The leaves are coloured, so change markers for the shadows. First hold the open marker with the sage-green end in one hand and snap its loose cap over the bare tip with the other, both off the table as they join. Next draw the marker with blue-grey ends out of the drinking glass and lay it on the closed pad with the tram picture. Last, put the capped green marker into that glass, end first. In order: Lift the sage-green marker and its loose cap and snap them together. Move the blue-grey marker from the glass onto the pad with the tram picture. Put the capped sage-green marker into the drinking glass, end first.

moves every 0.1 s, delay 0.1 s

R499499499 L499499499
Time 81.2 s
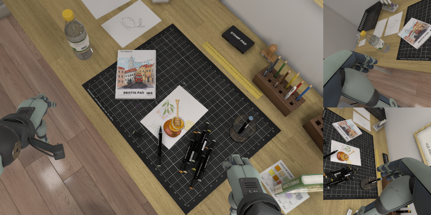C568 R535655273501600500498500600081t513490603i518589604m503590605r489590602e481583238 L437662309499600500503500400081t513510603i518411604m503411605r489410602e385591246

R499502499 L499502499
R499508499e501509501 L499508499e501510501
R499516499e501518501 L499517499e501518501
R499523499e501523501 L499524499e501524501
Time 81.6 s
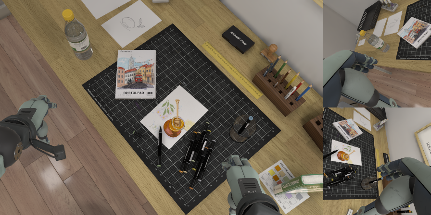C568 R535658273501600500498500600081t513490603i518589604m503590605r489590602e482584238 L437665309499600500503500400081t513510603i518411604m503411605r489410602e386592246

R499526499e502524502 L499526499e501524502
R499524499e501523502 L499524499e501524502
R499521499e501522501 L499521499e501522501
R499519499e500521500 L499519499e501521500
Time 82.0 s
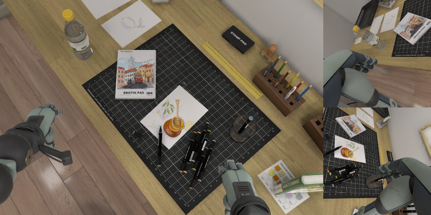C568 R535669273501600500498500600081t513490603i518589604m503590605r489590602e482593239 L437676309499600500503500400081t513510603i518411604m503411605r489410602e386602246

R499518499e500521500 L499518498e501521500
R499513499e499520498 L499513499e500520498
L499505499
hold
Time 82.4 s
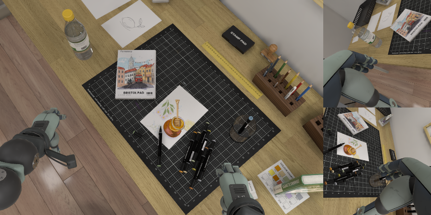C568 R535676273501600500498500600081t513490603i518589604m503590605r489590602e482602238 L437683309499600499502499400081t513510603i518411604m503411605r489410602e386610246

hold
L499501499
hold
hold
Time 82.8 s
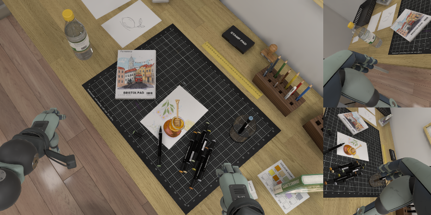C568 R535675273501600500498500600081t513490603i518589604m503590605r489590602e481603238 L437682309499600500503500400081t513510603i518411604m503411605r489410602e385611246

Li499500500m500507500r500502500
Li497500500m500525495r500521501
Li496500500m501545478r501546487
Li496500500m502545461r502551466
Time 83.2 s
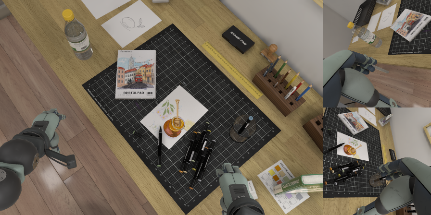C568 R535675273501600500498500600081t513490603i518589604m503590605r489590602e481603238 L437682309499600500503500400080t513510603i516411604m503426603r489421603e386611246

Lm501528463r502536454
Lm500510480
Lm501502494
Lm500501497r500500495
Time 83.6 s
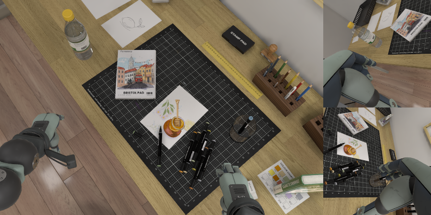C568 R535675273501600500498500600081t513490603i518589604m503590605r489590602e481603238 L437682309499600500503500400060t513511603i513412604m505463566r492467559e386611246

hold
Ri499500500m500493500r500498500 Lm500500497
Ri497500500m500474495r500479500
Ri496500500m501455478r501453487
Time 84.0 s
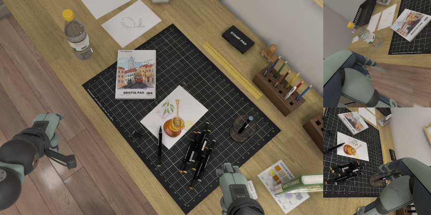C568 R535675273501600500498500600081t513490603i517589604m503586605r489589602e481603238 L437682309499600500503500400060t513511603i513412604m505464563r491466556e385611246

Ri496500500m502455461r502449465
Rm501472463r502465454
Rr501488467
Rr501498484
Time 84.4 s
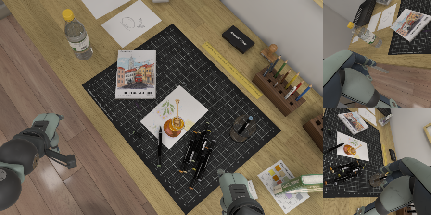C568 R535675273501600500498500600060t513490603i513588604m505537568r491534565e481603238 L437682309499600500503500400060t513511603i513412604m505463562r491466556e386611246

Rm500500497r500500495
R499500499500499500500t500502501i500498501 L500500499t500498501i500502501
R496503502500497500500t500505501i500494501 L503502500500502499500t500495501i500506501
R493508506501493500500t500508501i500491498e506500498 L507505502501503498500t500492501i500509498
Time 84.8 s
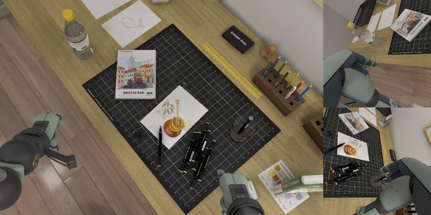C568 R535676273501600500497500600059t513490603i513587605m505537563r491534556e482603238 L437683309499600500502500400059t513510603i513413605m505463562r491466556e386611246

R490514511501488500500t500510497i500490493e511501498 L512509504501505496500t500490497i500510493
R487518515501484501500t500510493i500490488 L517513505501507496500t500490493i500510488
R485520517501482501500i500491488 L521516507501509495500i500509488
R484522518501481501500i500491492e517509509 L524518509501510494500i500509492
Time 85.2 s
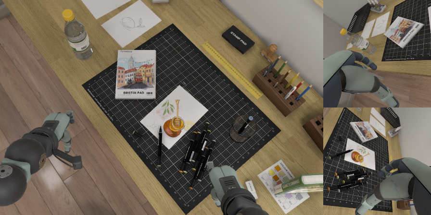C568 R530682279500600501479499598038t514504603i513572597m505537562r491534556e485603238 L443687311504600501494501400038t514496603i513428597m505463562r491466556e386613249

R484521518501481501500t495495494i500491497e519508506 L525519509501511493500t495505494i500509497
R484521518501481501500t497495491i500497499e518511509 L526519509501511493500t497505491i500503499
R484522518501481501500t499499488i501497500e518513512 L526520509501511493500t498501488i500503500
R484522518501481501500t499504491e519513510 L526520509501511493500t499496491
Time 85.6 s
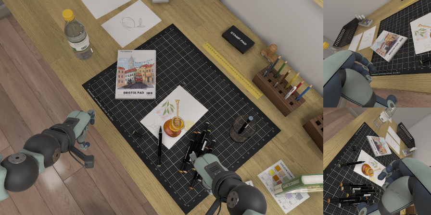C568 R524691287498600502454497589032t513505598i513564591m505537562r491534556e493607242 L454695315513599500479503402033t513495598i513436591m505463562r491466556e388620255

R484522518501481501500t500508494i500498500e518515512 L526519509502511493500t500492494i500502500
R484521518501481500500t501508497i499500500e515518516 L526519509502511493500t501492497i500501500
R484521518501482500500t501505500i501493498m500500499r500500499e515520516 L525519509501511493500t500494500i501507498m500500499r500500498
R484522518501482501500t500501499i500499500m501500500r501500500e517520513 L525519509501511493500t501499499i500501500m501500500r500500499
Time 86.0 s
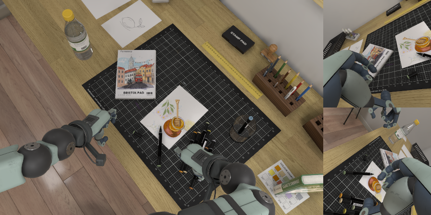C568 R518701295496600502431496573024t513513591i514563591m505537562r491534556e499613247 L466704320523597499464507407024t513487591i514438591m505463562r491466556e391629261

R484522518501481501500t500503499r501500500e517523515 L525520509501511493500t501497499i500499500m500500501
R485521518501481501500t500507498i500496499m500500499r500500499 L524522509502510494500t501494498i501504499m500500499r500500499
R484521518501481501500t500500499i500502501m499500500r499500500 L520526507501509495500t500498500i499498501m499500500r500500501
R484522518501481501500t500499500i500501500 L515529505501507496500i500498500e508537510
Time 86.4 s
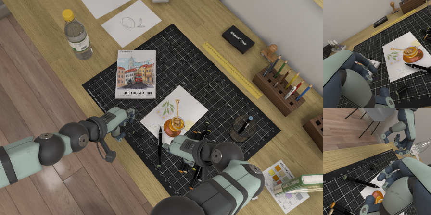C568 R511710303494600502415494552017t513518590i514559591m505537562r492534555e505622253 L477713323530595496451512414018t514482590i514441591m505463562r491466555e394641267

R485521517501482501500t500498501i499504501m500500501r500500501e512531515 L508528503i499496501m500500501e504534509
R486519516501483501500e511530512 L503524501501501498500
R489514512501487501500i500501500e508526510 L500517499
R492510508501491500500e505519508 L499512498
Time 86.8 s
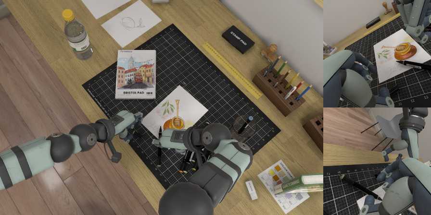C568 R505719311493600501404492528021t513516591i514562592m505537562r492534556e509634260 L480725325533594495447514416020t513483591i514438591m505463563r491466556e396653270

Re503510504
L499501499
L499499499
hold
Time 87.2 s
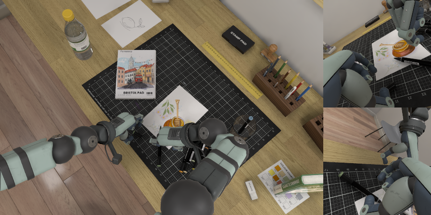C568 R504721312493600501403492523021t513516591i514562591m505537563r492534556e510638262 L480727325533594495447514416020t513483591i514438592m505463563r491466556e396656270

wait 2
R498499498 L498498499
R497498498
L498498498
hold
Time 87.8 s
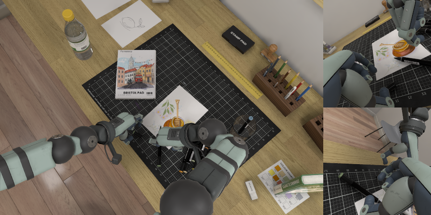C568 R504721312493600501403492523021t513516591i514562591m505537563r492534556e510638262 L480727324533594495447514416020t513483591i514438592m505463563r491466556e396655270

hold
L499500500t500499500
L500507502t501496500i501504500
L501514503t501495500i501505500
L501518503e505524502
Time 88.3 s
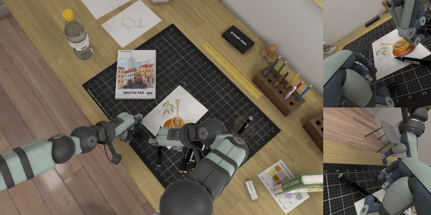C568 R504721312493600501403492523021t513516591i514562591m505537563r492534556e510638262 L480728325533594495447514416019t513482591i514438592m505463563r491466556e397656270

L500517503i500503500e503522501
L498516502i500502500e502518500
L499513500t500502500i500501500e503514499
L499507499t500498498i501505498m500500499r500500499
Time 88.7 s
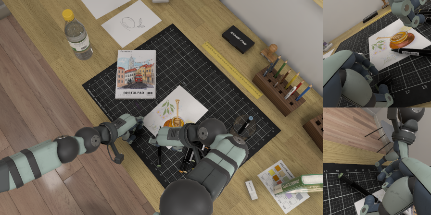C568 R504721312493600501403492523021t513516591i514562591m505537563r492534556e510638262 L481736326533594495447514416013t514478591i514443592m505463563r491466556e398664271

Lt501492497i502510496m500500497r500500497
Lt501489497i502511495
Lt499500501i499497501m500500501r500500501
L500500499t499503502i499497503
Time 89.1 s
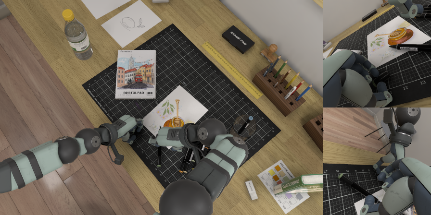C568 R504721312493600501403492523021t513516591i514562591m505537563r492534556e510638262 L480737326533594495447514416004t515474588i516451588m505463560r491466553e398666271

Lt499502501i499499502m500500502r500500502
L500500498501500501500t500497500i501506499m500500498r500499498
Lt500494498i501509496r500500497
Lt500493498m500500497
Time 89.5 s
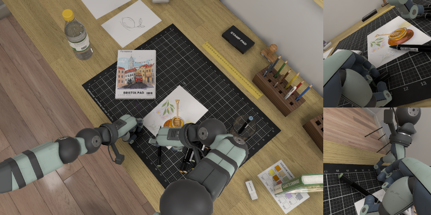C568 R504721312493600501403492523021t513516591i514562591m505537563r492534556e510638262 L481737327533594495447514416005t515474589i515450590m505464562r491466555e398665271

L499500499t500493498i501506498m500500497r500500498
Lr500500498
Li501507498m500500497r500500498
Lt500493498i501508497r500500498
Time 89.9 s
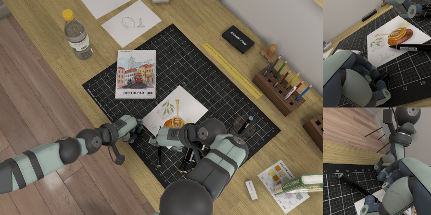C568 R504721312493600501403492523021t513516591i514562591m505537563r492534556e510638262 L481737326532595496447514416001t515472589i516453590m505463558r491466552e398665271

Lm500500497r500500498
hold
Lt501492497m500500498r500499498
hold
R499499499500499500500 L499499499
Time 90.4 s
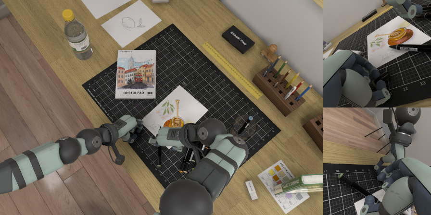C568 R504721312493600501403492523021t513516591i514562591m505537563r492534556e510638262 L481737326532594496447515416001t515472589i515453591m505463554r491466549e398665271

R498499499500496500500 L499493499i502508495m500499499r500499499
R496498499500493500500 L498485499500501500500
R493501499501489501500 L494479500501504499500t500495498i501506497m500499499r500499499
R492505499501487501500e508517502 L488477501502509498500t500497499i500504498
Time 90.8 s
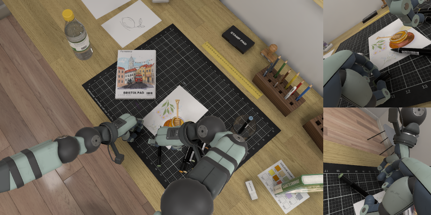C568 R503721312492600501402492516021t513516591i514562591m505537563r492534556e510639262 L480734326532595496446514417002t515472590i517453591m505463553r491464548e398663271

R494513499500490500500e507518503 L483482503503513496500
R496517499500495500500 L480487503504516494500
R498513499 L478490504504518494500
L478491503504519494500
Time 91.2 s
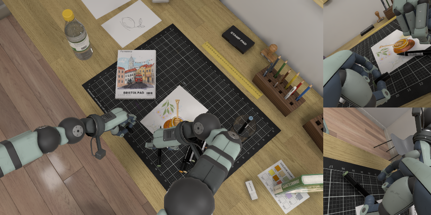C568 R501726312492600500400492505021t513516591i514562591m505537563r492534556e512645264 L474727328537593493433522430002t515472590i516453591m505462553r491464547e388659274

L478490503504518494500
L478490504504518494500
L479491504504517495500
L480492504504516495500
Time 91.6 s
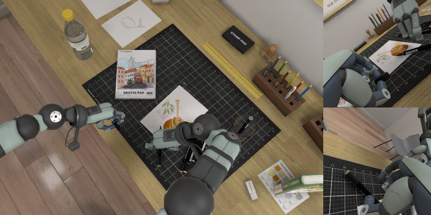C568 R501727312491600500400491505021t513516591i514562591m505537563r492534556e512645264 L465723330542590488419531451002t515472590i516453591m505462553r491464547e379661277

L484494502503513496500
L488495501503509497500
L494496499501505498500
hold
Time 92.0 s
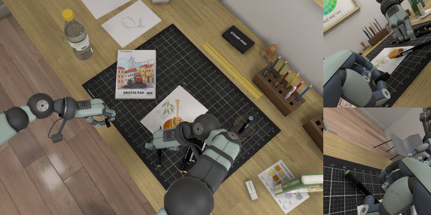C568 R501727313491600500400491505021t513516591i514562591m505537563r492534556e512645264 L460721331544588485414537466002t515472590i516453591m505462553r491464547e376666278

hold
hold
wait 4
L500499498
hold
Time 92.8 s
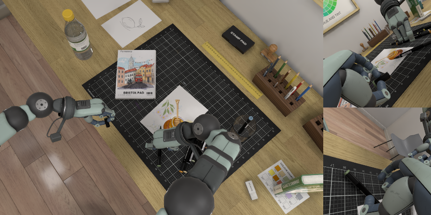C568 R501727313491600500400491505021t513516591i514562591m505537563r492534556e512645264 L460721331545588484414538467002t515472590i516453591m505462553r491464547e376667278

hold
hold
R496506499t501504499i500497500
R493513500t501505499i500495500
R493517500t501505500
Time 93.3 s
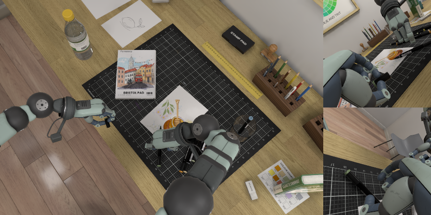C568 R500729313491600500400491505019t514518591i514561591m505537563r492534556e512646264 L460721331545588484414538467002t515472590i516453591m505462553r491464547e376667278

R494516500i500496500
R496515499i500498500
R498512499t500501500
R499507499t500500499i501497499r500500499
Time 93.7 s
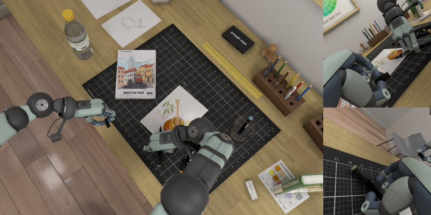C568 R498736313491600500400491505012t514522591i514557591m505537563r492534556e510650267 L460721331545588484414538467002t515472590i516453591m505462553r491464547e376667278

Rt500503499i501494498m500500498r500500498
Rt500507498i501491496m500500497r500500497
Rt500500502i500502501m500499500r500500501
Ri500501502m500500502
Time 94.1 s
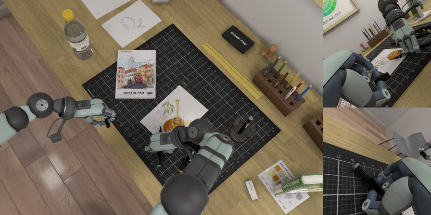C568 R499737313492600501400492505006t514525588i515550589m505537560r492534554e510651267 L460721331545588484414538467002t515472590i516453591m505462553r491464547e376667278

R498500499499500500500t500501502i500499502m500500502r500500502
R499500499498500500500t500503502i500496501
Ri500495500
Rt500504501i501495500
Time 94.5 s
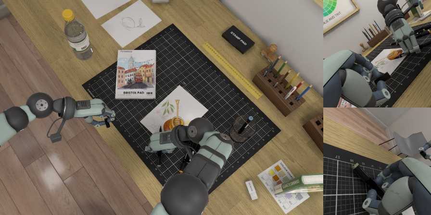C568 R499736313492600499400492505005t515526590i515550592m505537562r492534556e510652267 L460721331545588484414538467002t515472590i516453591m505462553r491464547e376667278

Ri501495500
Rt500499500i500499500
Rt500503499i500498498m500500499r500500499
Rt500506497i501495496m500500497r500500497
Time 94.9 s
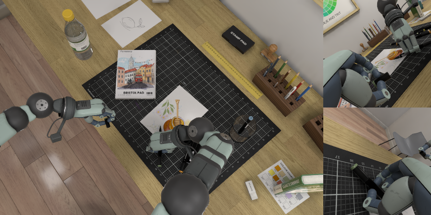C568 R499736313492600499400492505004t515526590i516548592m505537562r492534556e511652267 L460721331545588484414538467002t515472590i516453591m505462553r491464547e376667278

Rt500509496i501493495
Rm500500497
Rt501508498i501493497m500500497r500500498
Rt501508498r500500498
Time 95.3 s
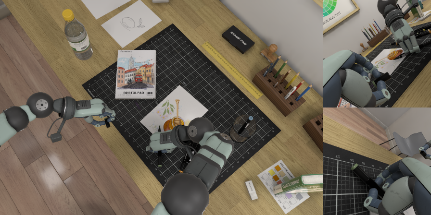C568 R499736313492600499400492505002t515528589i516547591m505537559r492534553e511652267 L460721331545588484414538467002t515472590i516453591m505462553r491464547e376667278

R498498498t501509497i502491496m500500497r500500498 Lt501497499
R498493498t501511496i502489494r500500498
R497486498t502512495i502489493m500500497r500500498
R493479497499497502500t502513495i500488493r500500498
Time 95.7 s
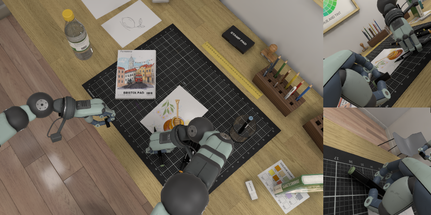C568 R498735313492600499400492505001t514528589i518546591m505537556r492534550e510651267 L460721331545588484414538467002t515472590i516453591m505462553r491464547e376667278

R486477494499494504500m500500498r500501498
R476481492499490506500
R467487489498487508500e501502501
R462489488497485509500t503512494m500501499r500501499
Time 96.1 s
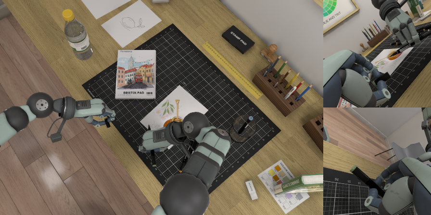C568 R491727311485599496401485495001t514529590i516547592m505537554r492535548e510647266 L460721331545588484414538467002t515472590i516453591m505462553r491464547e376667278

R463489488497485509500
R463490488498485509500e499510505
R465491488498486509500e500510503
R471492490498488507500
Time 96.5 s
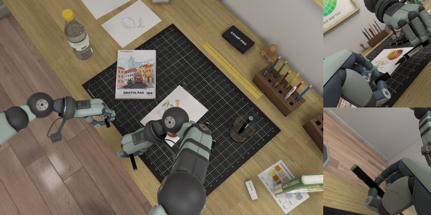C568 R475723306474596488407472475001t515528590i516547592m505538553r492536547e509649267 L460721331545588484414538467002t515472590i516453591m505462553r491464547e376667278

R480494493499492505500
R489497496499496503500
hold
hold
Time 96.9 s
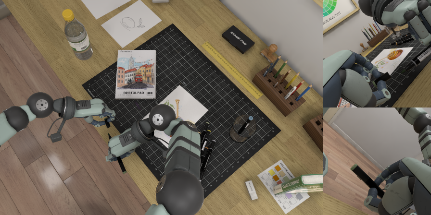C568 R468721304470594483412466466001t515528590i516547592m505538553r492536547e508651268 L460721331545588484414538467002t515472590i516453591m505462553r491464547e376667278

hold
R499499498
hold
R499498500501501500500 L498499499500499500500
R499498503502502500500 L498499498499498500500
R499497506502502500500 L498500498499498499500
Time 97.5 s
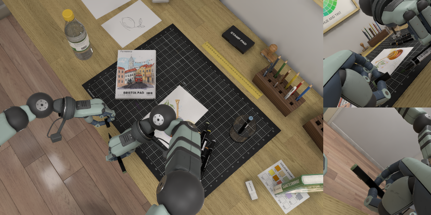C568 R468721305469594484412466467001t515528590i516547592m505538553r492536547e509651268 L460721331545588484414537466002t515472590i516453591m505462553r491464547e376667278

R498497507502502501500 L499500498498498499500
R498498507501502501500 L499500499499498499500
R497499507
R496499507
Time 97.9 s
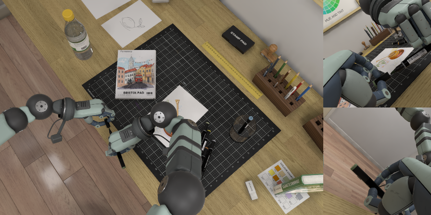C568 R468720308468594487412465469001t515528590i516547592m505538553r492536547e509653268 L460721331546587483415538463002t515472590i516453591m505462553r491464547e375667278

R495499507501500500500
R495499506
R495499506
R497499504
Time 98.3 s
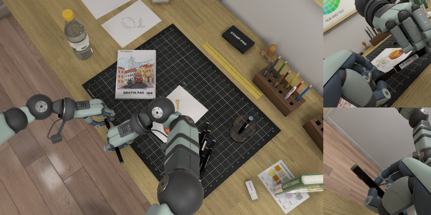C568 R466720312468594487412465469001t515528590i516547592m505538553r492536547e509656269 L460721331546587484415538463002t515472590i516453591m505462553r491464547e375666278

R498499502
hold
hold
hold
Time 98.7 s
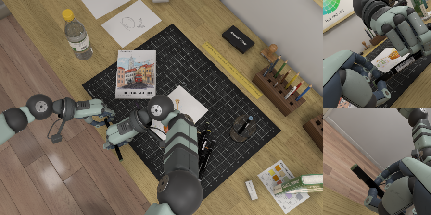C568 R466720313468594488412465469001t515528590i516547592m505538553r492536547e509658270 L460721331546587484415538463002t515472590i516453591m505462553r491464547e375666278

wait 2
R499499497
hold
R498499498
hold
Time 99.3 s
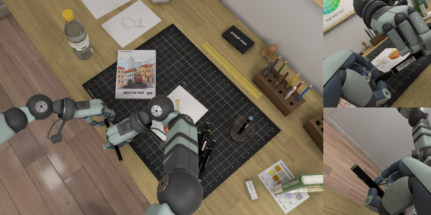C568 R466720313468594488412465469001t515528590i516547592m505538553r492536547e509657270 L460721331546587484415538463002t515472590i516453591m505462553r491464547e375666278

hold
R499499499t502514493i503486490 L499499497t501496499i500505497m500500501
R498499500t502517491i504483488 L500499496t501493497i501507495
R498499501 L500499496
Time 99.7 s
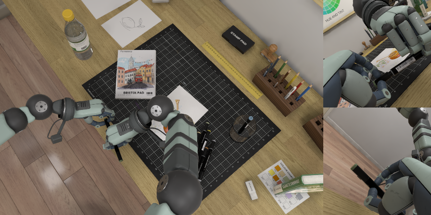C568 R466720313468594488412465469001t515528590i516546592m505538553r492536547e509658270 L460721331546587484415538463002t515472590i516453591m505462553r491464547e375666278

Rt503518490i504483488 L501499495t501491497i502509495m500500499
R498499501 L501499494t501490496
R498499501 L501499494t502488495i502511493
R497499502 L502499494t502487494i501513491
